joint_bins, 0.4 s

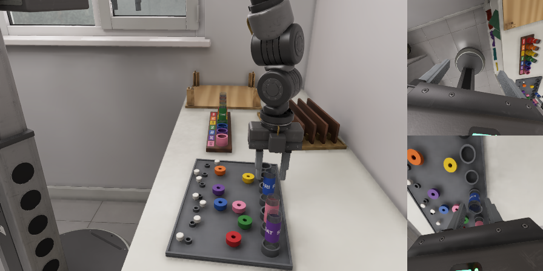R joints 32 92 -109 82 -14 10 59, 119 -724 93, 0 0 -100, 47 -88 0, 44. L joints 133 -8 -133 106 -32 29 -158, 457 10 418, 0 0 -100, 0 -100 0, 110. Torso joints 906. Camera -478 -911 473, 77 47 -42, 52 -85 0

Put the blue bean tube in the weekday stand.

128 129 128 129 128 128 128 0 128 128 128 128 128 128 128 255 128
